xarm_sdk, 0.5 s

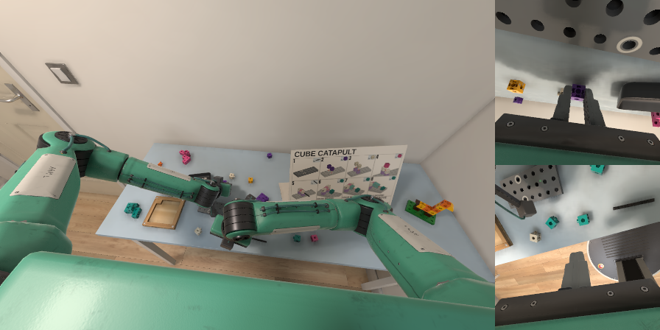R 312 95 891, 8 23 -97, -18 -95 -24, 0. L 574 166 805, 70 -8 -71, 12 99 0, 19. Base. Head 6 50. Camera 132 10 1486, 64 7 -77, 11 -99 0
right.set_servo_cartesian([311.7, 94.6, 890.5, -165.8, -2.1, -11.2])
right.set_gripper_position(0)
left.set_servo_cartesian([573.8, 165.8, 805.2, -180.0, 44.4, 173.1])
left.set_gripper_position(148)
base.move(0.0, 0.0, 0.0)
head.move(6.2, 50.0)

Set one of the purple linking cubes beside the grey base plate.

right.set_servo_cartesian([311.6, 94.5, 890.6, -165.8, -2.1, -11.1])
left.set_servo_cartesian([550.6, 174.6, 856.2, -156.4, 29.8, 200.1])
left.set_gripper_position(0)
base.move(0.0, 0.1, 0.0)
